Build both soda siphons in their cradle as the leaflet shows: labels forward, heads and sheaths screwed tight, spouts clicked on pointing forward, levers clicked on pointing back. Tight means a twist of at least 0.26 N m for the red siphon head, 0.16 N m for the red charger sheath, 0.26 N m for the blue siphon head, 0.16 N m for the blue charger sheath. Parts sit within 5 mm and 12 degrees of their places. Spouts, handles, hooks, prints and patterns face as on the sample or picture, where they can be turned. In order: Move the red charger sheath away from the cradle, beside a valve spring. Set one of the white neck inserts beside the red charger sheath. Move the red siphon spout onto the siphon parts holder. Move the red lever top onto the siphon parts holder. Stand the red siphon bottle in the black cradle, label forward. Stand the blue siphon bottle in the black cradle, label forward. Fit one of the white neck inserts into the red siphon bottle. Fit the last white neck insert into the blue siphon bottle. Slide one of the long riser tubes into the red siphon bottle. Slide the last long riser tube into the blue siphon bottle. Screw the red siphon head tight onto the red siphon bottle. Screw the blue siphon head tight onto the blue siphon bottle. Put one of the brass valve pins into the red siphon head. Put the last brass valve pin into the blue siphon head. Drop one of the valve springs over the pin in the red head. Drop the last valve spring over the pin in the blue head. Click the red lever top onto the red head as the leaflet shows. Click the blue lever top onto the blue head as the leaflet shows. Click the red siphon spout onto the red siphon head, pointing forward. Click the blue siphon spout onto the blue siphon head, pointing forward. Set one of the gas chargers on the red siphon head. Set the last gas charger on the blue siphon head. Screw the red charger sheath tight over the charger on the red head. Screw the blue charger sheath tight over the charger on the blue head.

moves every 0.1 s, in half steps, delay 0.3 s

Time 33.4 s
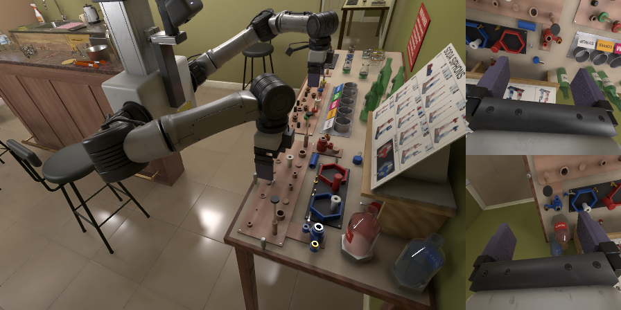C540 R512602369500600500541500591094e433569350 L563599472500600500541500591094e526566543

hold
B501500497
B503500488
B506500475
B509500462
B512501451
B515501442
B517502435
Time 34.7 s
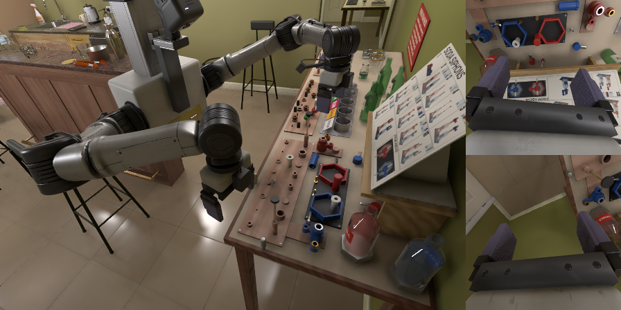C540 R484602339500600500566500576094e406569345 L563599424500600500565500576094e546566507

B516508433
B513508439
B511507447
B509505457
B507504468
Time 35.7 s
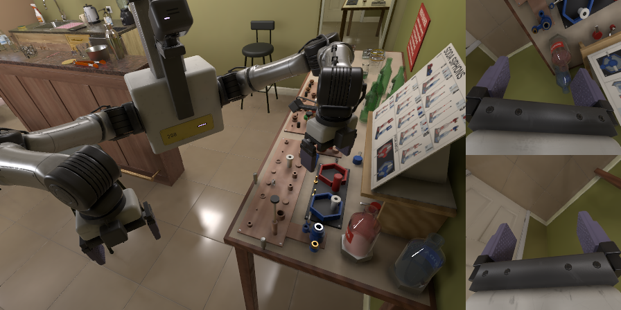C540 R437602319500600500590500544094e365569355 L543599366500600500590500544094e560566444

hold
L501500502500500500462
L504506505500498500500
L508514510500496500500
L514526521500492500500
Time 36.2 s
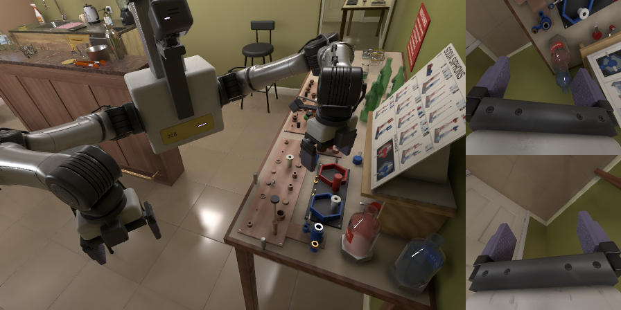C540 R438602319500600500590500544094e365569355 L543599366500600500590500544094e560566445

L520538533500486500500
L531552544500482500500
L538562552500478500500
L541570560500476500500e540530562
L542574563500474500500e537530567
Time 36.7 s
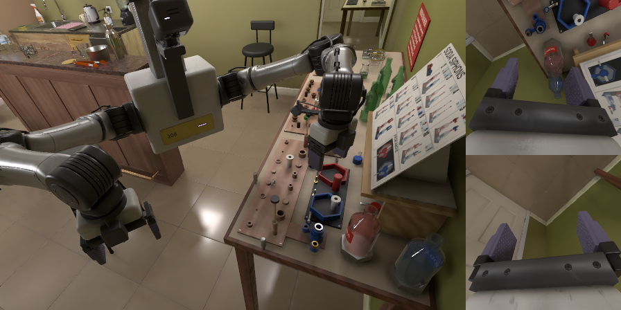C540 R438602319500600500590500544094e365569355 L547606372500600500586500552066e564569449

L543574565501474502500e535534566
L545576565501474502500
L545576565500472500500
L545576565502472499500
L544574563502474499500
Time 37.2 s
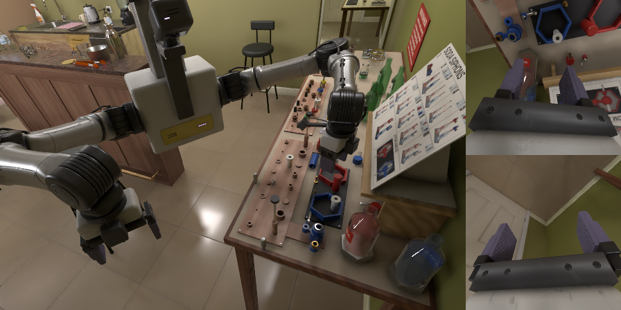C540 R438602319500600500590500544094e365569355 L560627390500600500569501572056e576580470

L544576563500474500500
L541574562500476500500e511536560
L538570557500478500500e506528553
L530564540500482500500
L518558527500488500500
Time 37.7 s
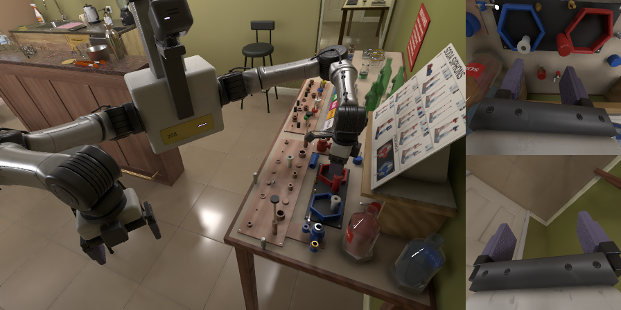C540 R438602319500600500590500544094e365569355 L571648407500600500549500587056e581591487

L509542514
L504526505
L502514499
hold
hold
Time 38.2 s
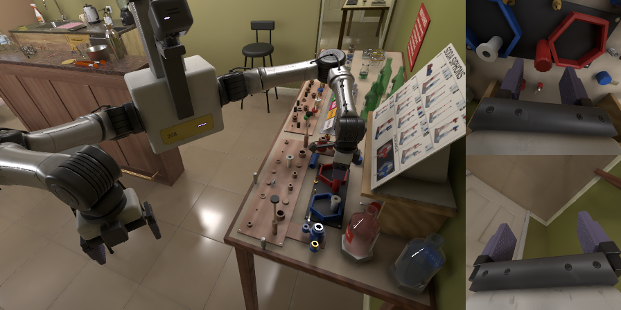C540 R438602319500600500590500544094e365569355 L576661414500600500541500591056e582596493

hold
L500506500
L500514500500498500500
L500522500
L499526498
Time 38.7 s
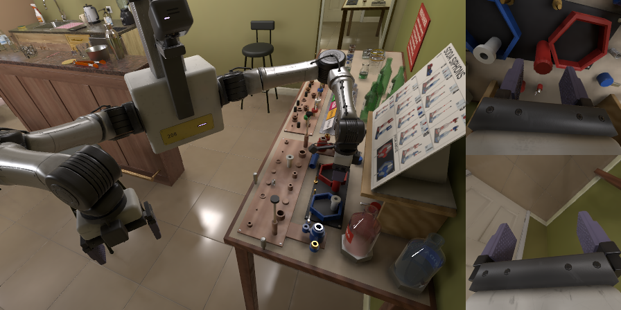C540 R438602319500600500590500544094e365569355 L576662414500600500541500591056e582597493

L500524500
L500518500
L500510500
hold
hold
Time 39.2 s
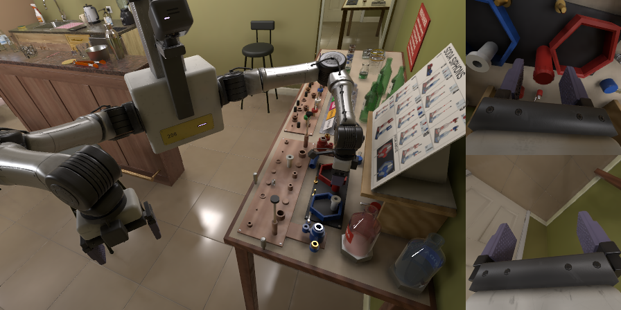C540 R438602319500600500590500544094e365569355 L576668414500600500540500592056e582599492

L500500500500500500469
hold
hold
hold
hold
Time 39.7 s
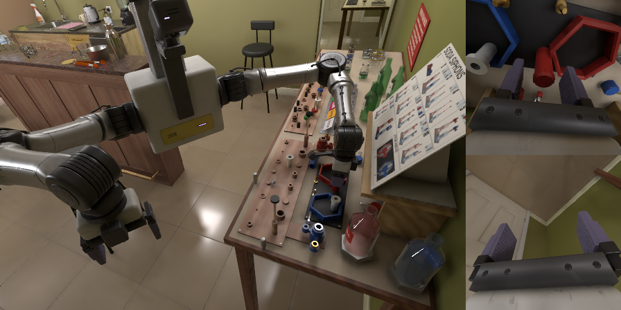C540 R438602319500600500590500544094e365569355 L576669414500600500540500592056e582599491

hold
hold
hold
hold
hold
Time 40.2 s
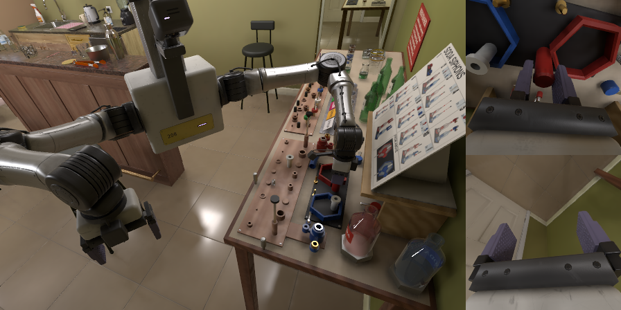C540 R438602319500600500590500544094e365569355 L576669414500600500540500592029e582599491

L500490500
L500478500
L500462500
L498450501
L485446499e498480505
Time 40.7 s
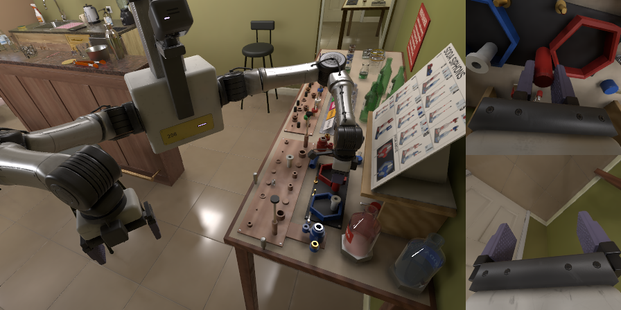C540 R438602319500600500590500544094e365569355 L576667414500600500540500592028e582598492

L466452500e497480499
L438472499e498482494
L415490499
L402500499
L398504501
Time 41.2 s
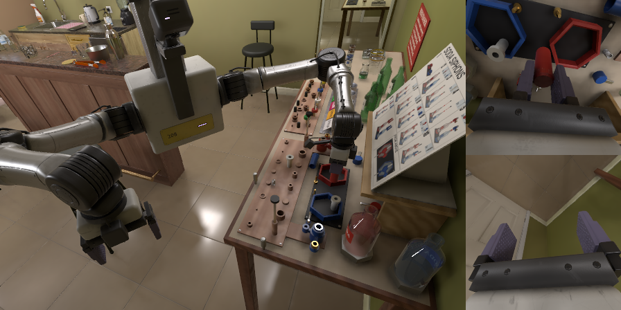C540 R438602319500600500590500544094e365569355 L569655414500600500540500592028e582594493

L398510501
L398516501e495490446
L399520498e491488435
L404522499e491494433
L422528501e488504436
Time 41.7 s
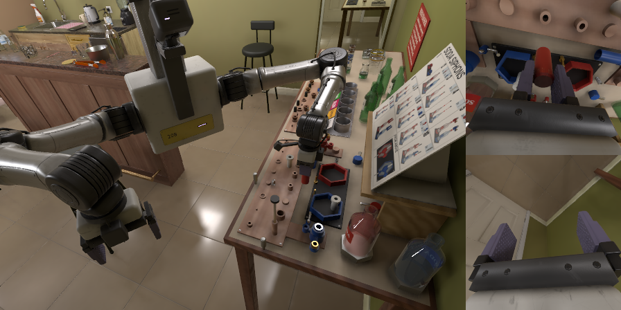C540 R438602319500600500590500544094e365569355 L544656414500600500540500592028e581592486

L443532501e490506450
L468530501
L487522500
L498512501
L500504500
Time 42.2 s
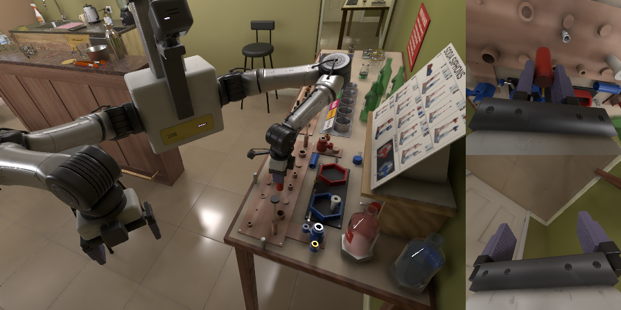C540 R438602319500600500590500544094e365569355 L523664414500600500540500592028e579592469

hold
hold
L500504500500502500500
L503508501
L503510501
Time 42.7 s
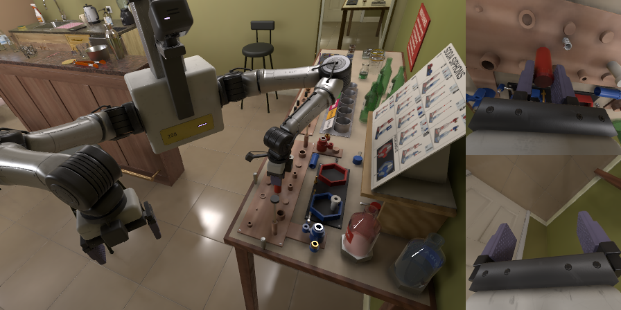C540 R438602319500600500590500544094e365569355 L522666414500600500540500592028e578593467

L500512500
L498510501
L500508500
L500504500
hold
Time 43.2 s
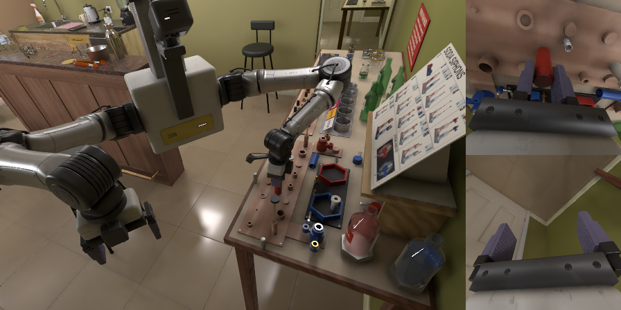C540 R438602319500600500590500544094e365569355 L522668414500600500541500591028e578594467

hold
L500500500500500500514
hold
hold
hold
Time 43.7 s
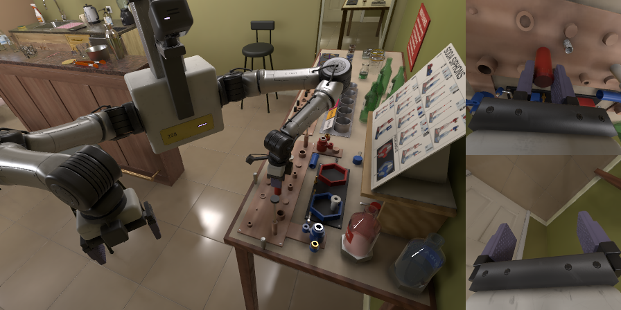C540 R438602319500600500590500544094e365569355 L522669414500600500541500591028e578595466

hold
hold
L500494500
L500484500
L500470500
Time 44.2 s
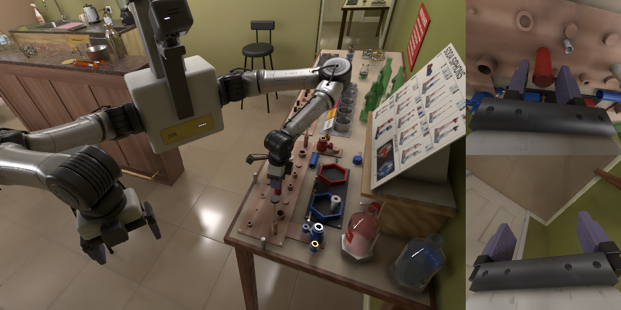C540 R438602319500600500590500544094e365569355 L522669414500600500541500591042e578595466

L502458499
L516454492500500500514
L536460481e501478521
L559472470
L581490460
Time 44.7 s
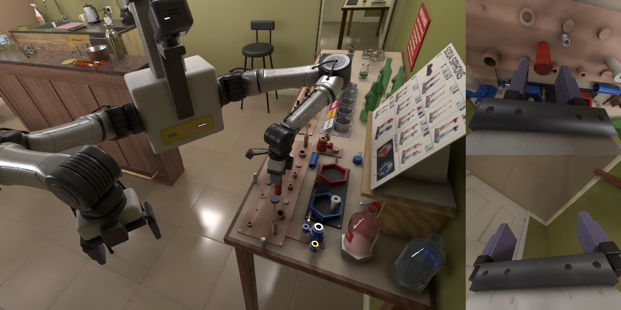C540 R438602319500600500590500544094e365569355 L523662414500600500541500591042e579592468

L592500456
L598502454
L597502452e499500496
L596504453
L584510457
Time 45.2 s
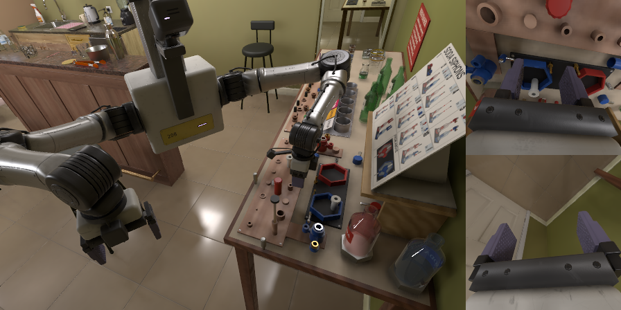C540 R438602319500600500590500544094e365569355 L545657403499600500541500591056e580591474

L567522467
L543530478
L521528488
L507520495
L500510500
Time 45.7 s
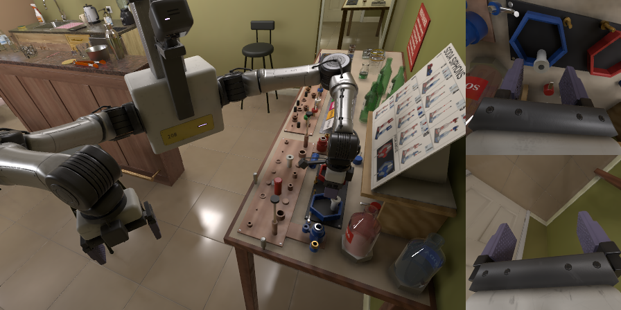C540 R438602319500600500590500544094e365570355 L565660393499600500541500591056e579593471

hold
hold
hold
L500506500
L500514500
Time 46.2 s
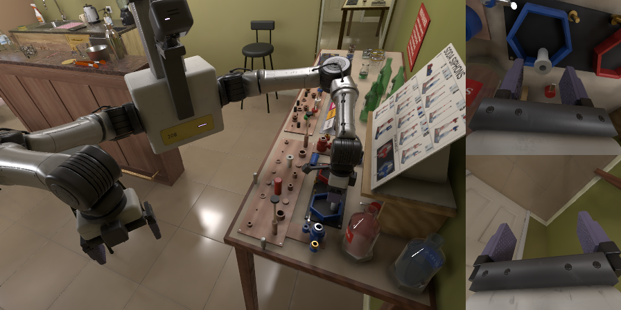C540 R438602319500600500590500544094e365570355 L566664392500600500541500591056e579595470

L500522500
L500526500
L500524500
L500518500
L500508500
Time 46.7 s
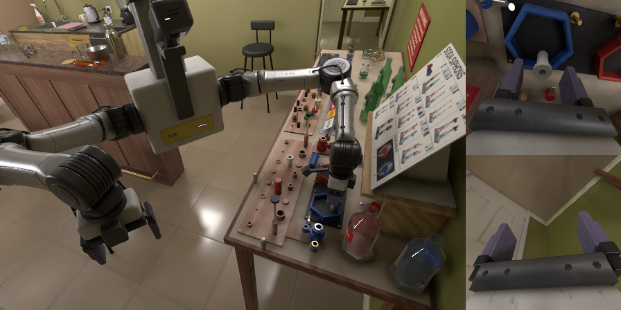C540 R438602319500600500590500544094e365570355 L566668392500600500541500591056e579596469

L500502500
L500500500499500498471
hold
hold
hold
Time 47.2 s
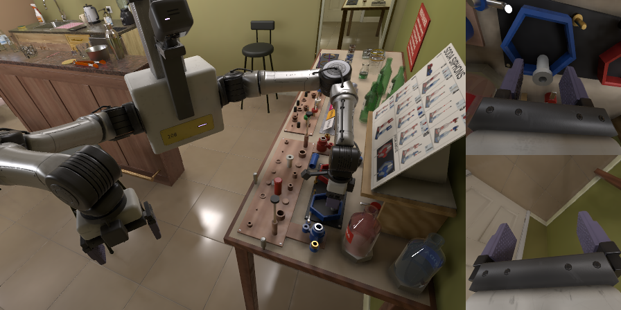C540 R438602319500600500590500544094e365570355 L566671392500600500541500591056e579598469

hold
hold
hold
hold
hold
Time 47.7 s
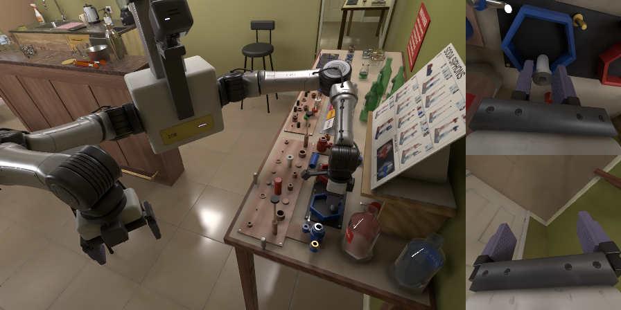C540 R438602319500600500590500544094e365570355 L566671392500600500541500591029e579598469

hold
L500490500
L498480501
L488464502e499480503
L474454503e498470505
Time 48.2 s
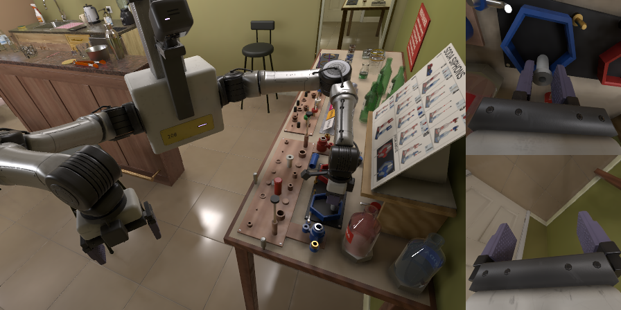C540 R438602319500600500590500544094e365570355 L566670392500600500541500591029e579598469

L447458506
L421470512
L405478513
L398484513
L397494514
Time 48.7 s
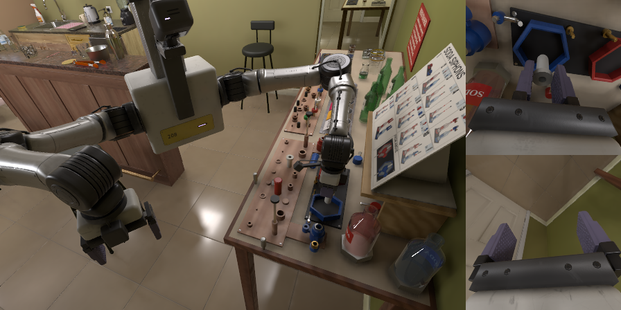C540 R438602319500600500590500544094e365570355 L558661394501600500541500591029e579593470

L397506514e484486457
L401516515
L407522513
L423530511
L443534508501500502500
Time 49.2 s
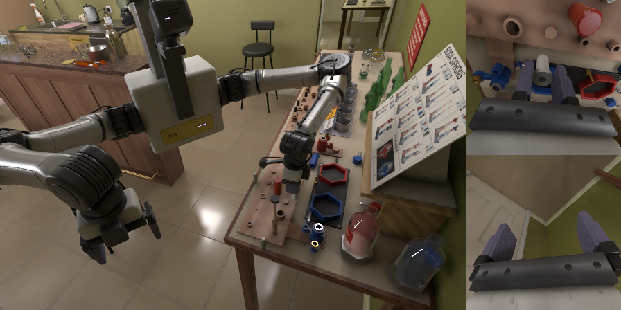C540 R438602319500600500590500544094e365569355 L530659397501600500541500591029e576589462

L468532505
L486522503
L496512501
hold
hold
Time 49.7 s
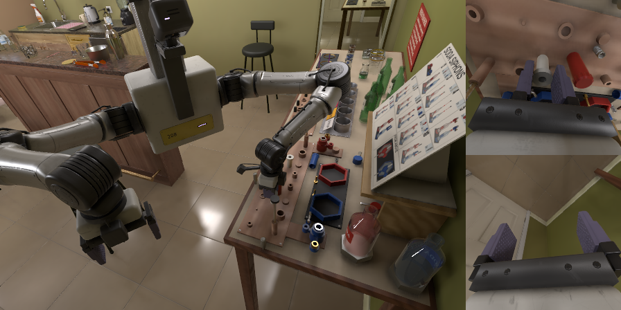C540 R438602319500600500590500544094e365569355 L514667400500600500541500591029e572592450

hold
L503504501
L503508501
L503510501
L502510499
